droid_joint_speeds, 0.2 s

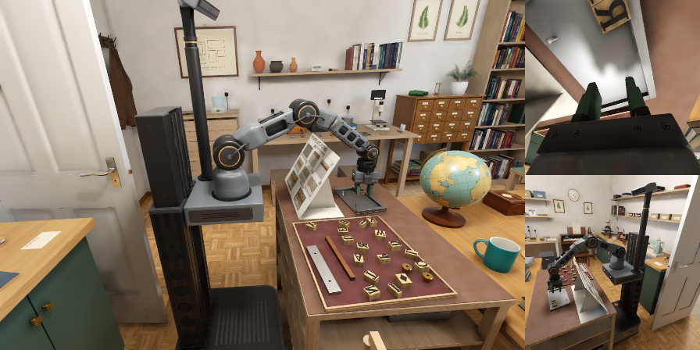R joints -8 60 67 0 52 -74, 634 85 64, 1 0 -100, 99 -12 1, 40. Torso joints 578. Base. Camera 153 -907 574, 3 93 -38, 100 -5 -3

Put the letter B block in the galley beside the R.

[0.42, -0.40, 0.80, 0.01, -0.40, 0.44, 0.57, 0.000, 0.000, 0.000, 0.00]
